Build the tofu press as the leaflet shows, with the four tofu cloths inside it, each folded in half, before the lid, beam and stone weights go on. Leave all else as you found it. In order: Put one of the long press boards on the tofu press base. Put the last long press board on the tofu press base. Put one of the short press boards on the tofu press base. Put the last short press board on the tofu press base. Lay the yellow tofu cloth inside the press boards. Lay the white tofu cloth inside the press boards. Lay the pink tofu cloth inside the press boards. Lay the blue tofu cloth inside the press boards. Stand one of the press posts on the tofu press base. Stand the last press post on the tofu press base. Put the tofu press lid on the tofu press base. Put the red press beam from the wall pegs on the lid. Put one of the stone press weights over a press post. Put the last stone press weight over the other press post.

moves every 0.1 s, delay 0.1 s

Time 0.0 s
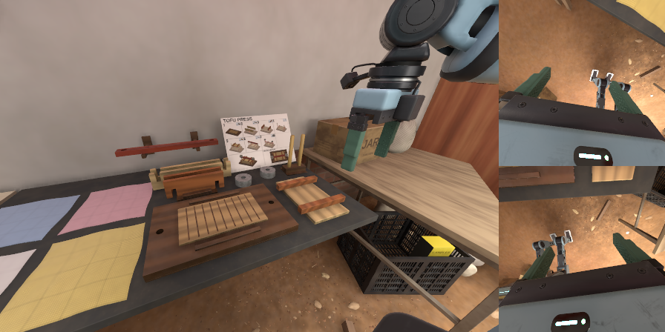C527 R557538326500600500585500553110e619504286 L379555233500600501585500553110e390504156 E468526

hold
E510502
E535506
E569511
E599516
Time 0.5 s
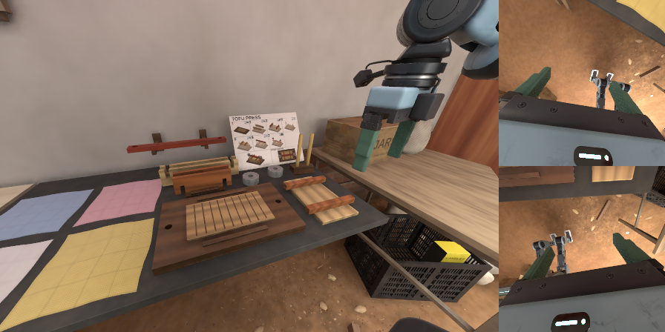C528 R564537321500600500589500546110e623504277 L380555243500600501589500546110e385503165 E473527

E615519
E613519
E591515
E557509
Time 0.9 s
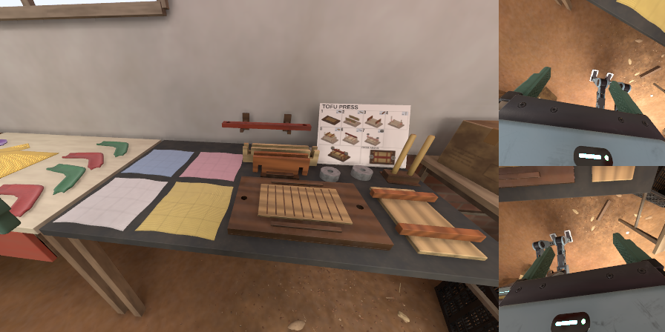C532 R600536282500600500600500501110e633502216 L401553296500600501600500501110e370501225 E500532

hold
hold
hold
hold
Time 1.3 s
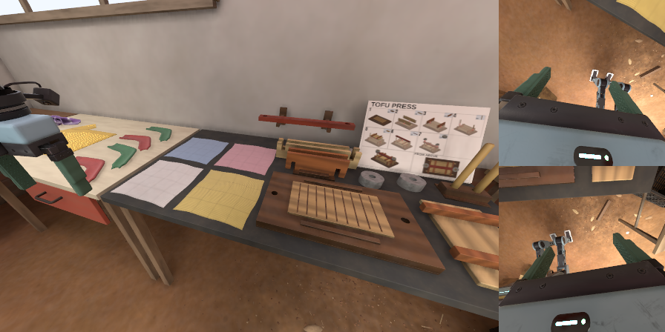C533 R607535267500600500599500487110e630501197 L412553309500600501599500487110e371501243 E508533

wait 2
E499502
E496519
E489548
E482580
E477603
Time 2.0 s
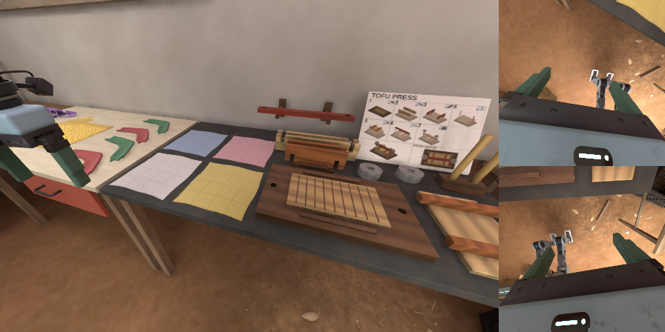C538 R607533270500600500599500488110e630500199 L411551308500600501599500488110e371499242 E507537

E476609
E479594
E486563
hold
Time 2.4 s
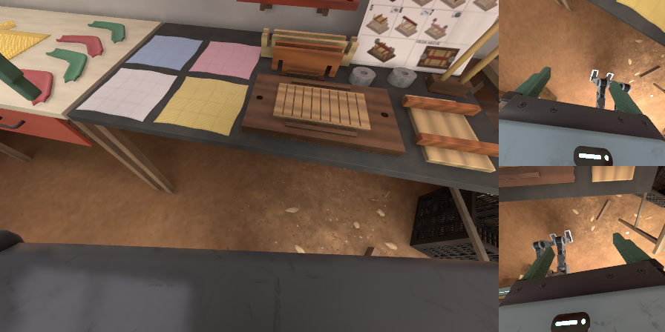C563 R602524285500600500600500498110e633491218 L403542305500600501600500498110e370490235 E501562

hold
hold
hold
hold
